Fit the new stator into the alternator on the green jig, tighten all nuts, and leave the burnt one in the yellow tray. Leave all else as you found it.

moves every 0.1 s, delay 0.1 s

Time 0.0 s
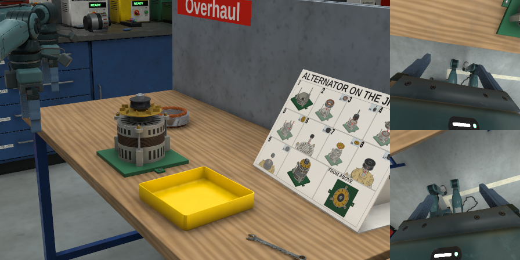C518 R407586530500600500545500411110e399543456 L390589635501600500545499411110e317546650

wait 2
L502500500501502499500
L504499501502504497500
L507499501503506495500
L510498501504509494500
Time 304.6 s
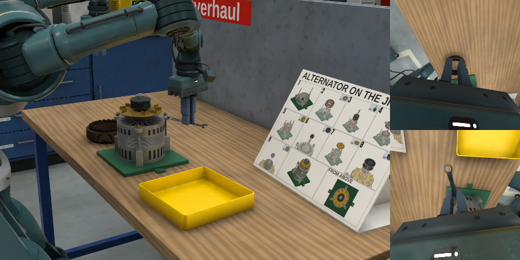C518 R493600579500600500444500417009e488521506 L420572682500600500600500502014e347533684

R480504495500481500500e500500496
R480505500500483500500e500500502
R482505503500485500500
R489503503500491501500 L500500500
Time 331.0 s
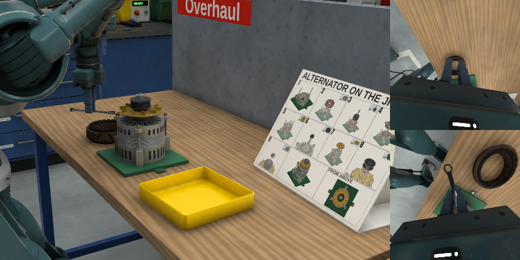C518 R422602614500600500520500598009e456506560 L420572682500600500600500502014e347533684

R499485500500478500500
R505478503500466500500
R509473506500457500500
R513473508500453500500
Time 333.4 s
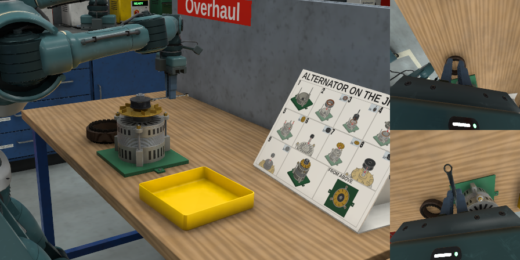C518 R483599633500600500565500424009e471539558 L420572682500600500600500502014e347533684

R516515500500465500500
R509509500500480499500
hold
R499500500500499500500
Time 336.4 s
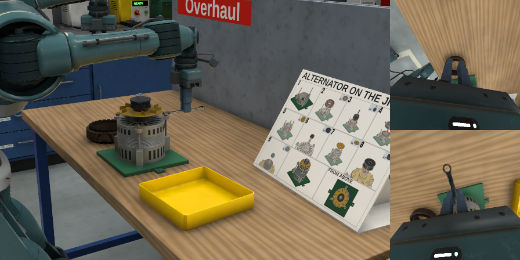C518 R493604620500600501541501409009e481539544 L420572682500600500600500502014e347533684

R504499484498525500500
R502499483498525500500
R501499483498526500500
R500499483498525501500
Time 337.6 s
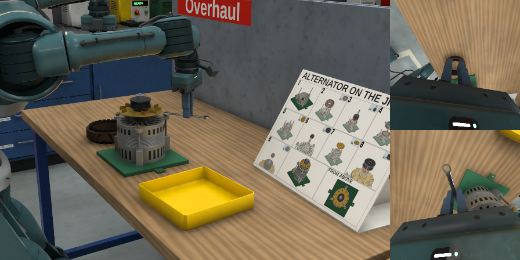C518 R494604606502600502456503410009e487536529 L421572682500600500600500502014e347533684

hold
hold
R496500497498501502500
R497500499498497502500
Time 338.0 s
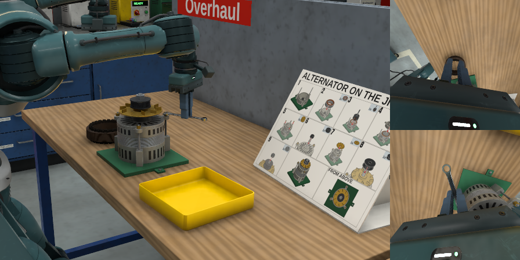C518 R493603605502600501450502413009e487536529 L420572682500600500600500502014e347533684

R498500502498494502500
R500500503499492502500
R502499503500493501500
R503499501
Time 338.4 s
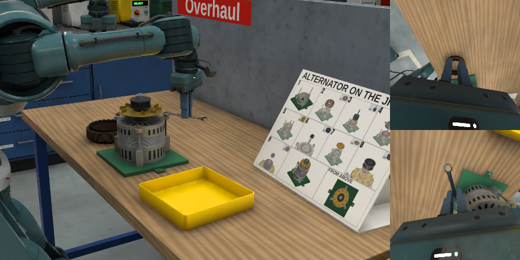C518 R493604606500600500459500409009e487536531 L420572682500600500600500502014e347533684

R506498499
R509498498
R510498498
R511498500500498500500
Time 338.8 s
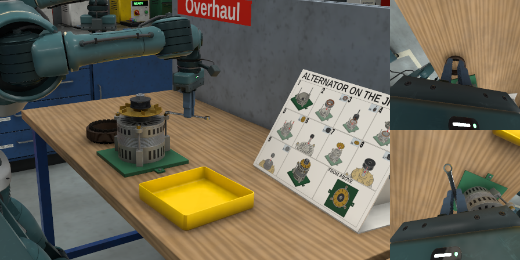C518 R496603605500600500460500408009e487537531 L420572682500600500600500502014e347533684

R512499509500490500500
R512499520500480500500
R511500532500468499500
R508500539501458499500
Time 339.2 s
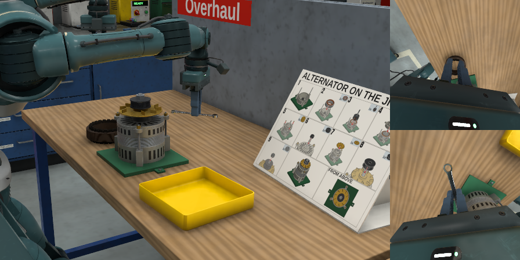C518 R501602611499600500479499402009e483539540 L420572682500600500600500502014e347533684

R496500538501452500500
R484501532500452500500
R480500523500460499500
R481500513500471499500
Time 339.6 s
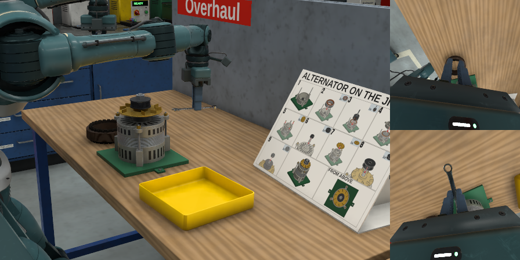C518 R498603625500600499545500410009e474542555 L420572682500600500600500502014e347533684

R489500506501484500500
R496500502
hold
hold
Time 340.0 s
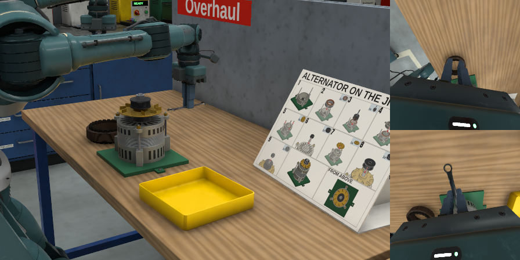C518 R494603628500600500561500421009e474542555 L420572682500600500600500502014e347533684

hold
R499500498
R497501495500499500500
R495501494
R495501493
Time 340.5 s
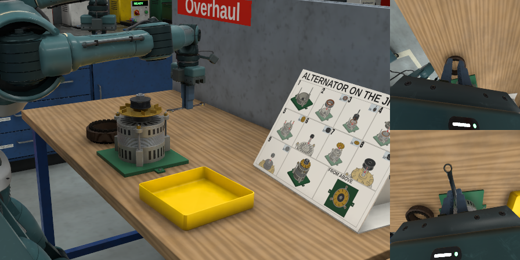C518 R493603626500600500562500422009e476541553 L420572682500600500600500502014e347533684

R496501494
R496501495
R496501495
R497500496
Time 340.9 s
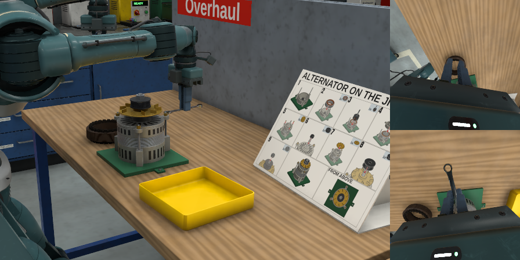C518 R491604624500600500562500422009e478541550 L420572682500600500600500502014e347533684

hold
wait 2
R499500500
R499500499500501500500
R502500496500508500500
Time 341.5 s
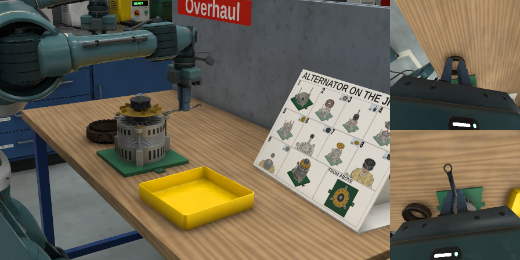C518 R491604623500600500562500422009e478541549 L420572682500600500600500502014e347533684

R504499493500514500500
R505499492500517500500
R505500491499518500500
R506500488499522500500e505495492
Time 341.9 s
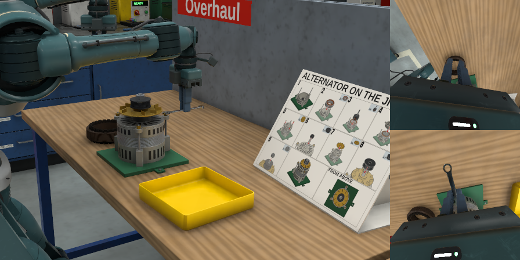C518 R492604622500600501550501414010e480540546 L420572682500600500600500503014e347533684

R508500484498525500500
R508500482498525500500
R507500482498524500500
R505500485497517500500
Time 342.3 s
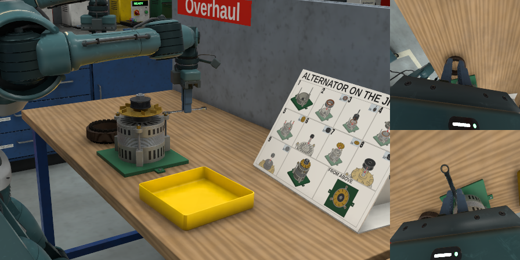C518 R493604619500600503527503404010e482539542 L420572683500600500600500503014e347533684

R503500488497511500500
R503500490
hold
hold
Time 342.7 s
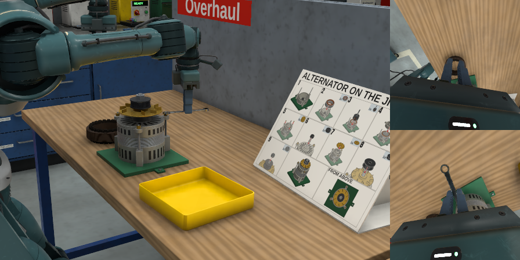C518 R494604618500600503521503402010e483539541 L420572682500600500600500502014e347533684

R503500487497511500500
R503500484497514500500
R503500485496512500500 L500499498
R502500487496509500500
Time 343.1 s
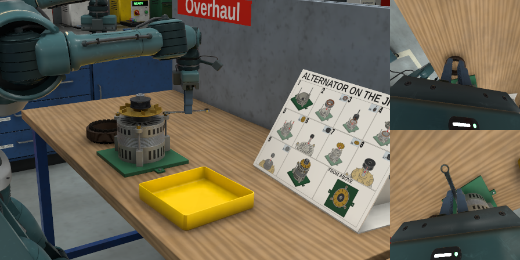C518 R494603617500600503514503401010e483538540 L420572683500600500600500502014e347533684

hold
hold
R502500486496510501500
R502500484496514501500
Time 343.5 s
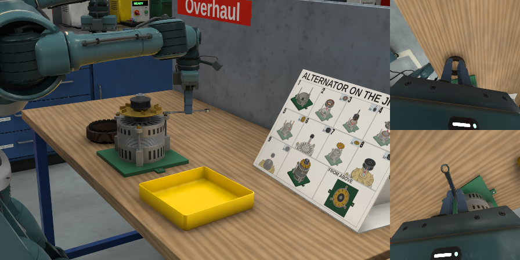C518 R494603616500600503511503401010e484538539 L420572683500600500600500502014e347533684

hold
R501500487
R501500488496507501500
hold
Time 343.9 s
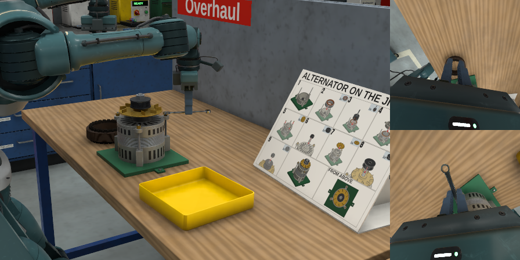C518 R494603615501600503506503400010e484538538 L420573683500600500600500502014e347533684

hold
R500500486496511501500
R500500484496515501500
R500500485
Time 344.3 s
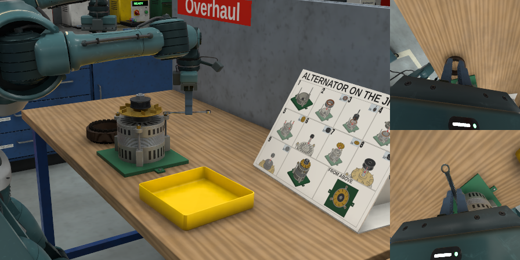C518 R495603614501600503499503400010e485538537 L421572683500600500600500502014e347533684

hold
R500500488496507501500
hold
hold
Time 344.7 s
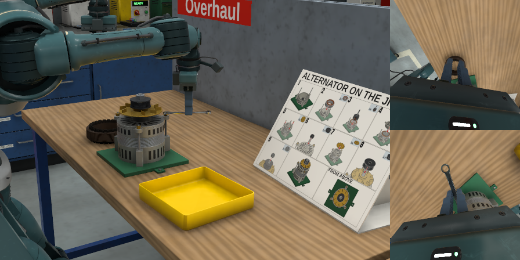C518 R495603613501600503497503400010e485538536 L420572683500600500600500502014e347533684

R499500486496511501500
R499501484496515501500
R498501485496513502500
R498501487496509502500
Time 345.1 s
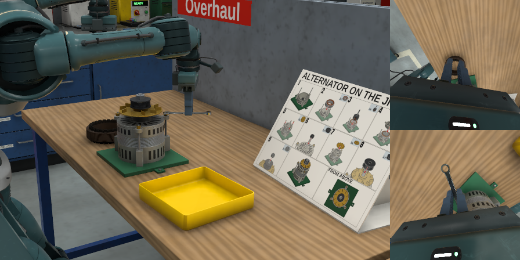C518 R495603612501600504489504401010e485537535 L421573683500600500600500502014e347533684

hold
hold
R498501485495509501500
R498501483495511501500
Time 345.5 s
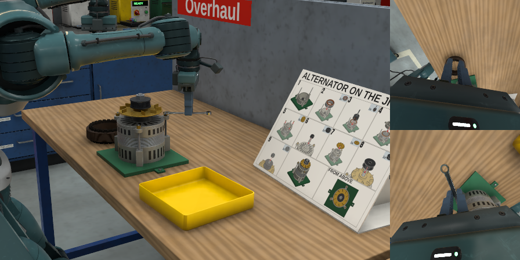C518 R495603612501600504488504401011e485537535 L421573683500600500600500502014e347533684

hold
hold
hold
R499501488495501502500
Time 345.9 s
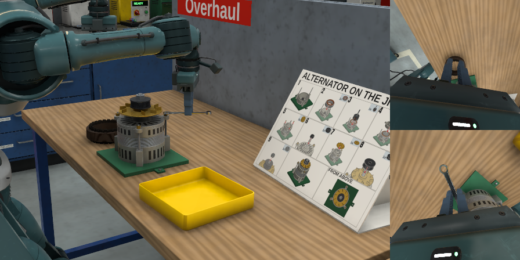C518 R495603612501600505485505401011e486537534 L421573683500600499600500503014e347533684

R499501493494495502500
R500501497495491501500
R500501501496491501500
R502501502498495501500
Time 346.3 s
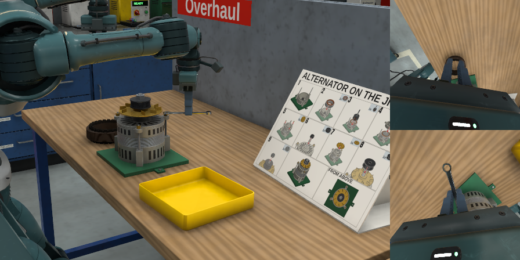C518 R494603613500600501499501400009e484538538 L420572682500600500600500502014e347533684

R504500502499497500500
R507499502
R509498502
R509498503
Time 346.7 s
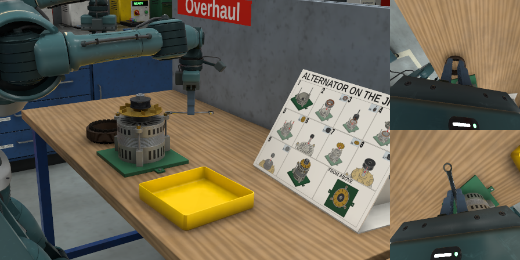C518 R497603614500600500501500400009e483539540 L420572682500600500600500502014e347533684

R510498502
R511498495
R512499485
R514500472
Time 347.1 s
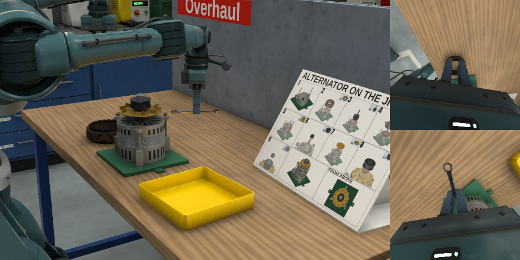C518 R502602611500600500501500400009e484539538 L420572682500600500600500502014e347533684

R512500463500501500500
R504500457
R493500454e511491453
R480500458
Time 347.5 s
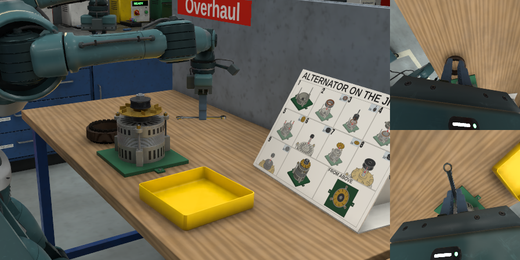C518 R503603594500600500500500400009e490536520 L420572682500600500600500502014e347533684

R470500466
R464500477
R463500488500501501500
R469500497
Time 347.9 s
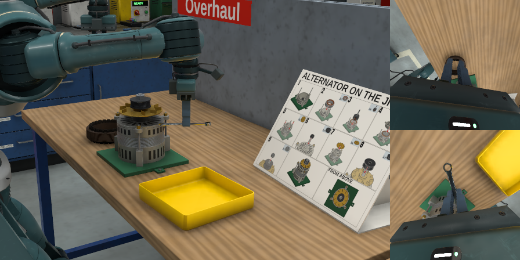C518 R489603583500600500500500400009e490534509 L420572682500600500600500502014e347533684

R479500502
R490500503
R497500501
hold
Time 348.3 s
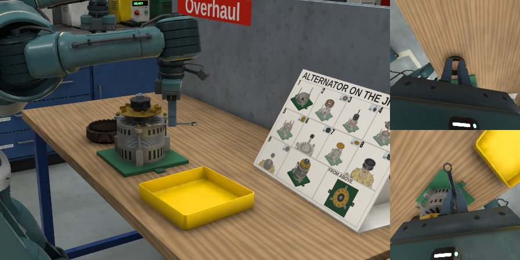C518 R484603584500600500500500400009e490534509 L420572682500600500600500502014e347533684

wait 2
R497500499
R495500498
R493501498
R493501498
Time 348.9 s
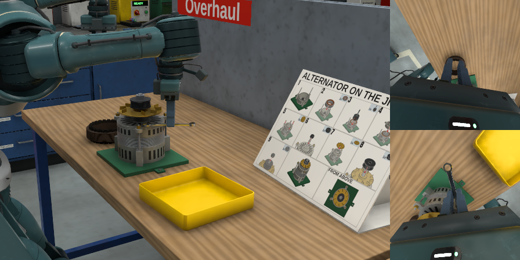C518 R482603583500600500500500400009e490534509 L420572682500600500600500502014e347533684

R493502498
R494501499
R494501499
R495500499
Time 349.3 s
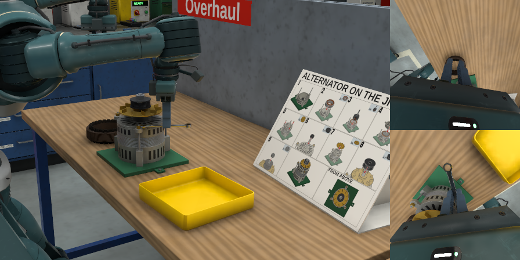C518 R480603583500600500500500400009e490534509 L420572682500600500600500502014e347533684

R497500499500500500500
hold
hold
hold
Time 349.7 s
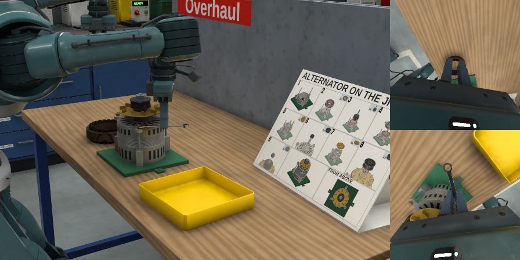C518 R479604582500600500500500400009e490534509 L420572682500600500600500502014e347533684

hold
R499500499500501500500
R499500495500508500500
R499500491500515500500
R499499489500519500500e499494492
R497499486498523500500
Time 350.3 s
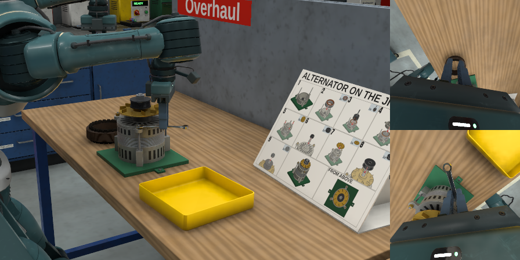C518 R478604580500600501486501401009e490533506 L420572682500600500600500503014e347533684

R496500485498525500500
R495500485499525501500
R494500485499525501500
R492500485498526501500
